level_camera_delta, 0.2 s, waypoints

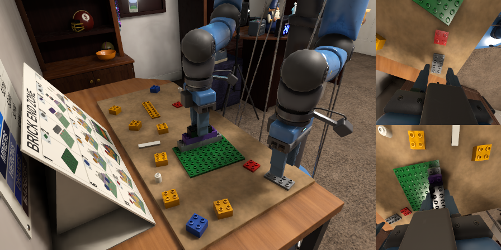R 17 372 569, 0 100 0, -40 0 92, 30. L 202 384 421, 0 100 0, 72 0 69, 43. Base. Camera 446, -2 54 84, 100 4 0

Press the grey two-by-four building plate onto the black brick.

R499507500500500500470 L498510499500500500500 B500500500
